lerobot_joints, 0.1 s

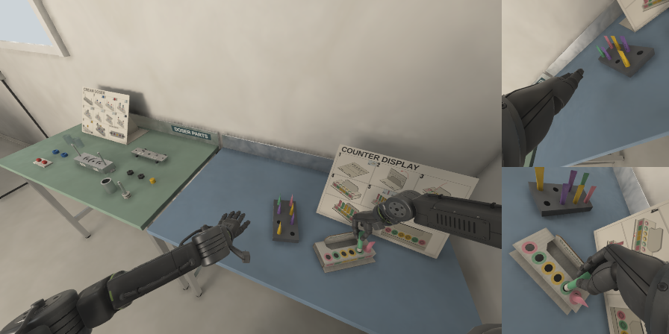R joints 68 86 -101 97 86 -38 4, 396 -455 89, -32 1 -95, 94 16 -31, 1, tips 13 31 104, 20 44 105, 5 46 105, -9 36 47, -18 35 43. L joints 44 22 -75 108 14 -72 55, 463 -41 114, 8 -3 -100, -90 43 -9, 25, tips 46 -87 62, 23 -121 81, 4 -129 86, -15 -122 82, -33 -103 71. Torso joints 862. Base. Camera 136 -21 691, 74 -17 -65, -22 -98 0
{"right_j1.pos": 67.7, "right_j2.pos": 85.5, "right_j3.pos": -100.8, "right_j4.pos": 97.3, "right_j5.pos": 85.7, "right_j6.pos": -38.4, "right_j7.pos": 4.2, "right_grip.pos": 2, "right_thumb_x.pos": 12.7, "right_thumb_y.pos": 31.0, "right_thumb_z.pos": 104.1, "right_index_x.pos": 20.0, "right_index_y.pos": 44.0, "right_index_z.pos": 105.2, "right_middle_x.pos": 4.9, "right_middle_y.pos": 46.0, "right_middle_z.pos": 104.9, "right_ring_x.pos": -8.9, "right_ring_y.pos": 35.8, "right_ring_z.pos": 46.8, "right_little_x.pos": -18.4, "right_little_y.pos": 35.0, "right_little_z.pos": 42.7, "left_j1.pos": 43.7, "left_j2.pos": 22.0, "left_j3.pos": -75.1, "left_j4.pos": 108.0, "left_j5.pos": 14.1, "left_j6.pos": -71.6, "left_j7.pos": 55.2, "left_grip.pos": 31, "left_thumb_x.pos": 46.2, "left_thumb_y.pos": -87.4, "left_thumb_z.pos": 62.0, "left_index_x.pos": 22.5, "left_index_y.pos": -120.5, "left_index_z.pos": 81.2, "left_middle_x.pos": 3.9, "left_middle_y.pos": -129.1, "left_middle_z.pos": 85.5, "left_ring_x.pos": -14.6, "left_ring_y.pos": -121.9, "left_ring_z.pos": 81.7, "left_little_x.pos": -33.4, "left_little_y.pos": -103.4, "left_little_z.pos": 71.2, "t1.pos": 861.6, "forward.pos": 0.0, "left.pos": 0.0, "turn_left.pos": 0.0}

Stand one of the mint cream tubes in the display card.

{"right_j1.pos": 67.0, "right_j2.pos": 85.4, "right_j3.pos": -101.2, "right_j4.pos": 97.2, "right_j5.pos": 84.8, "right_j6.pos": -36.5, "right_j7.pos": 4.8, "right_grip.pos": 0, "right_thumb_x.pos": 13.7, "right_thumb_y.pos": 40.7, "right_thumb_z.pos": 101.0, "right_index_x.pos": 18.3, "right_index_y.pos": 39.0, "right_index_z.pos": 103.1, "right_middle_x.pos": 4.7, "right_middle_y.pos": 41.8, "right_middle_z.pos": 102.9, "right_ring_x.pos": -8.6, "right_ring_y.pos": 35.6, "right_ring_z.pos": 46.9, "right_little_x.pos": -17.8, "right_little_y.pos": 34.3, "right_little_z.pos": 43.3, "left_j1.pos": 43.7, "left_j2.pos": 22.0, "left_j3.pos": -75.1, "left_j4.pos": 108.0, "left_j5.pos": 14.1, "left_j6.pos": -71.6, "left_j7.pos": 55.2, "left_grip.pos": 31, "left_thumb_x.pos": 46.3, "left_thumb_y.pos": -87.4, "left_thumb_z.pos": 62.0, "left_index_x.pos": 22.5, "left_index_y.pos": -120.6, "left_index_z.pos": 81.0, "left_middle_x.pos": 4.1, "left_middle_y.pos": -129.1, "left_middle_z.pos": 85.3, "left_ring_x.pos": -14.5, "left_ring_y.pos": -121.9, "left_ring_z.pos": 81.7, "left_little_x.pos": -33.5, "left_little_y.pos": -103.7, "left_little_z.pos": 71.0, "t1.pos": 861.6, "forward.pos": 0.1, "left.pos": 0.1, "turn_left.pos": 0.0}
